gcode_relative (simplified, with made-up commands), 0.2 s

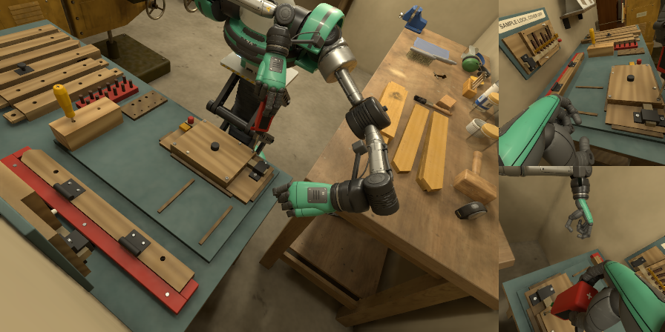R 332 214 1065, 1 0 -100, 86 50 1, 36, tips 14 21 125, 23 71 125, 6 72 126, -10 43 56, -22 41 51. L 504 403 989, -28 -23 -93, -57 82 -3, 12, tips 18 -28 107, 18 -66 108, 7 -44 74, -10 -40 66, -21 -39 59. Base. Camera 907 410 1515, -61 -20 -77, -54 82 21

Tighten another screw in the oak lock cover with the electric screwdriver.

T1 G91 G1 X0.3 Y0.3 Z-3.5 A0.0 B0.0 C0.0 S21.1
T2 G91 G1 X0.0 Y0.0 Z0.0 A0.0 B0.0 C0.0 S12.1
